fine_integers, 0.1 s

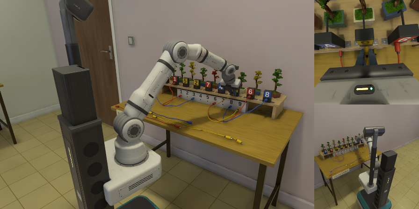R 793 -54 126, 55 10 -83, 18 -98 0, 13. Base. Camera -370 -766 568, 57 74 -36, 78 -63 -4
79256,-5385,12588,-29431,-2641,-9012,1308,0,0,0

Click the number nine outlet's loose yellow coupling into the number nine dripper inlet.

80720,-5145,12553,-29293,-2658,-9550,2,25,0,3
